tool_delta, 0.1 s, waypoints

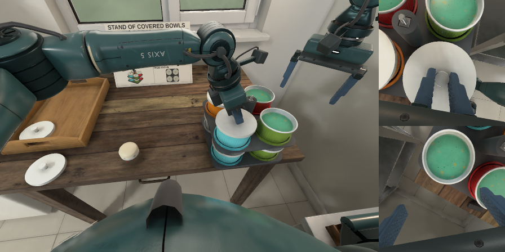R 315 239 348, 0 100 0, -78 0 62, 110. L 131 295 308, 42 91 5, 12 0 -99, 20. Base. Camera 486, 0 74 67, 100 0 0

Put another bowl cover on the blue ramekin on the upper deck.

R500499500500500500500 L496500508501501499492 B500500500
